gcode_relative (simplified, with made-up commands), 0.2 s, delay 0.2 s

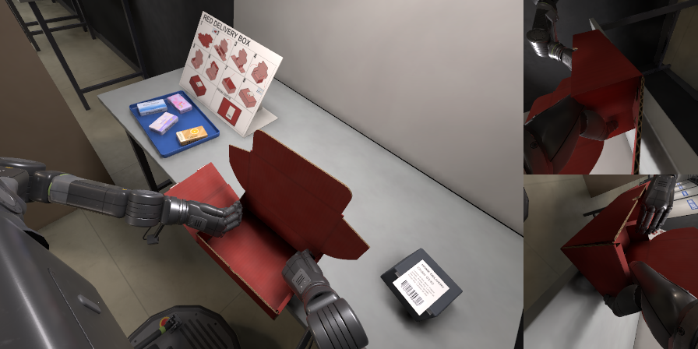R 400 -116 33, 59 -13 -80, 5 99 -12, 4, tips 16 40 122, 20 59 124, 3 59 125, -12 59 121, -28 59 110. L 382 122 50, 90 0 -43, -1 100 -3, 0, tips 15 -38 124, 21 -50 126, 5 -50 125, -12 -49 122, -28 -49 110. Base. Camera 148 -109 635, 52 36 -78, 68 -73 11

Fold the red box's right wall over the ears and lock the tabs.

T1 G91 G1 X-0.5 Y-0.1 Z-1.3 A2.3 B-3.6 C1.8 S0.0
T1 M100 (thumb) -1.1 -7.2 4.3
T1 M100 (index) 0.2 4.3 2.1
T1 M100 (middle) 0.3 1.1 0.1
T1 M100 (ring) -0.2 1.1 0.0
T2 G91 G1 X0.0 Y0.0 Z0.0 A0.0 B0.0 C0.0 S0.4
T2 M100 (index) 0.2 0.9 0.0
T2 M100 (middle) -0.3 -1.5 1.6
